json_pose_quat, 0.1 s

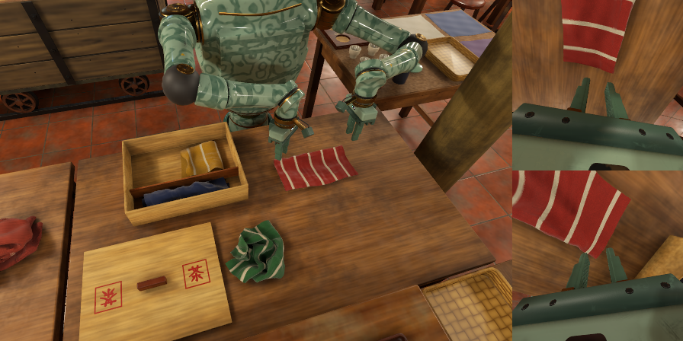R 423 -8 69, 12 -4 -99, 66 -74 11, 30. L 433 233 105, 11 -1 -99, -99 1 -11, 27. Base. Camera 1003 -285 813, -57 19 -80, 28 96 3
{"right": {"position": [0.423, -0.008, 0.069], "rotation": [0.041, 0.931, 0.359, 0.050], "gripper": 0.030}, "left": {"position": [0.433, 0.233, 0.105], "rotation": [0.036, -0.703, 0.709, -0.044], "gripper": 0.027}, "base": [0.000, 0.000, 0.000]}

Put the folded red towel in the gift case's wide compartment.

{"right": {"position": [0.430, -0.009, 0.068], "rotation": [0.035, 0.955, 0.293, 0.041], "gripper": 0.035}, "left": {"position": [0.441, 0.238, 0.112], "rotation": [0.032, -0.705, 0.708, -0.036], "gripper": 0.032}}
